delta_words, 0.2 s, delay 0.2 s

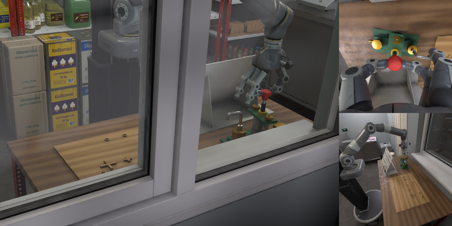R 372 616 1498, 1 100 0, -90 1 -44, 30, tips 0 -29 157, 30 94 176, 0 24 159, -30 97 176. Base. Camera 1641, 2 43 90, 100 -6 0

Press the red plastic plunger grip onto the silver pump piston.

R left 1 up 2 close 15t500518492i500500500m500472484r500500500 B500500500
